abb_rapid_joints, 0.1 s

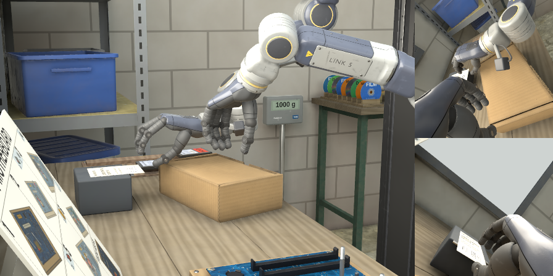R joints 22 46 -88 76 -37 -68 95, 654 -86 924, 68 -14 -72, 70 -15 69, 30, tips 15 24 124, 21 69 125, 4 69 125, -13 70 122, -27 71 110. L joints 33 64 -62 70 84 -80 -51, 560 115 973, 0 -2 -100, -22 98 -2, 35, tips 15 -22 124, 21 -72 125, 4 -72 125, -12 -72 122, -28 -75 109. Torso joints 612. Base. Camera 1116 977 1186, -49 -85 -19, -87 50 -1
T_ROB_R: MoveAbsJ [22.0,46.4,-87.8,76.0,-36.5,-67.6,95.3], vmax, fine, tool0;
T_ROB_R: g_MoveTo 30.3;
T_ROB_R: Set_thumb [14.8,24.0,124.0];
T_ROB_R: Set_index [20.9,69.2,125.4];
T_ROB_R: Set_middle [3.9,69.4,125.3];
T_ROB_R: Set_ring [-12.8,69.6,121.8];
T_ROB_R: Set_little [-27.4,71.2,109.6];
T_ROB_L: MoveAbsJ [33.2,64.2,-61.7,69.9,84.4,-80.1,-50.6], vmax, fine, tool0;
T_ROB_L: g_MoveTo 34.7;
T_ROB_L: Set_thumb [15.0,-22.0,124.4];
T_ROB_L: Set_index [20.9,-71.7,125.2];
T_ROB_L: Set_middle [4.4,-71.8,125.1];
T_ROB_L: Set_ring [-12.3,-72.4,121.8];
T_ROB_L: Set_little [-27.5,-74.6,109.2];
Set_torso [612.1];
Set_base [0.0,0.0,0.0];

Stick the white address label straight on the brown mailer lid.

T_ROB_R: MoveAbsJ [21.3,46.5,-87.6,74.0,-36.8,-66.6,96.4], vmax, fine, tool0;
T_ROB_R: g_MoveTo 30.8;
T_ROB_R: Set_thumb [14.9,24.0,124.0];
T_ROB_R: Set_middle [3.9,69.3,125.3];
T_ROB_R: Set_little [-27.5,71.4,109.6];
T_ROB_L: MoveAbsJ [33.3,64.1,-61.7,69.9,84.3,-80.0,-50.6], vmax, fine, tool0;
T_ROB_L: g_MoveTo 34.6;
T_ROB_L: Set_thumb [14.9,-21.7,124.4];
T_ROB_L: Set_index [20.9,-72.0,125.7];
T_ROB_L: Set_middle [4.4,-71.7,125.2];
T_ROB_L: Set_ring [-12.3,-72.4,121.9];
T_ROB_L: Set_little [-27.6,-75.4,109.4];
Set_base [-0.1,0.0,0.0];
